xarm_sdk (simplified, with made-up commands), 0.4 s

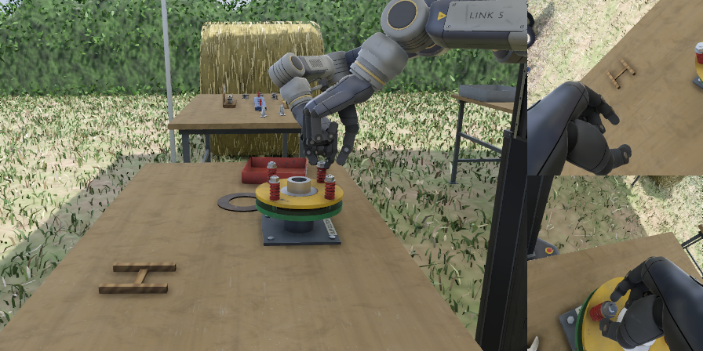R 384 -58 151, 0 -1 -100, -57 82 -1, 13, tips 15 27 124, 15 67 125, 6 43 74, -10 40 66, -21 39 60. L 426 266 243, 0 0 -100, -99 17 0, 17, tips 15 -24 124, 15 -70 125, 6 -43 74, -10 -40 66, -21 -39 60. Base. Camera 552 992 424, -3 -96 -28, -100 3 -1
right.set_servo_cartesian([383.6, -57.8, 151.4, -179.7, -0.3, -145.0])
right.set_gripper_position(118)
right.move_thumb(15.2, 26.8, 124.3)
right.move_index(15.3, 67.1, 125.3)
right.move_middle(6.3, 43.2, 73.8)
right.move_ring(-9.6, 40.2, 66.2)
right.move_little(-21.4, 38.8, 59.8)
left.set_servo_cartesian([426.3, 266.1, 242.9, 179.8, -0.1, -99.6])
left.set_gripper_position(151)
left.move_thumb(15.0, -24.2, 124.0)
left.move_index(15.1, -69.6, 125.4)
left.move_middle(6.3, -43.0, 73.9)
left.move_ring(-10.2, -39.9, 66.3)
left.move_little(-21.4, -38.8, 59.7)
base.move(0.0, 0.0, 0.0)

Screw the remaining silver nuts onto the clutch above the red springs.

right.set_servo_cartesian([383.9, -56.3, 151.6, -180.3, -0.5, -119.4])
right.set_gripper_position(119)
right.move_thumb(15.0, 26.8, 124.3)
right.move_index(15.6, 66.7, 125.2)
right.move_middle(6.2, 43.3, 73.7)
right.move_ring(-9.6, 40.3, 65.6)
right.move_little(-21.4, 38.8, 59.7)
left.set_servo_cartesian([426.3, 267.0, 242.4, 179.8, -0.1, -99.6])
left.set_gripper_position(148)
left.move_thumb(14.9, -24.9, 124.0)
left.move_index(14.9, -69.3, 125.4)
left.move_middle(6.2, -43.2, 73.7)
left.move_ring(-10.3, -39.9, 66.2)
left.move_little(-21.2, -38.8, 59.8)
base.move(0.0, 0.1, 0.0)
